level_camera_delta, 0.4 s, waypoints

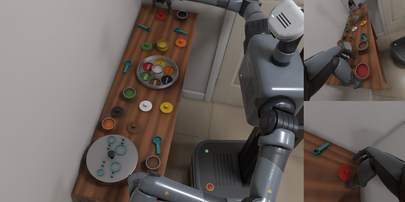R 61 1145 1404, -1 100 1, -86 -1 52, 50, tips 17 1 124, 28 91 125, 6 44 75, -13 40 67. L -33 1132 369, 0 100 0, 24 0 -97, 50, tips 17 -1 123, 28 -91 125, 6 -44 75, -13 -40 67. Base. Camera 1209, 0 83 56, 100 0 0

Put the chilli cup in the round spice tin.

R500500500501499500499t500500500i500500500m500500500r500500500 L503518500500500500491t500493500i500506500m500500500r500501500 B500500500
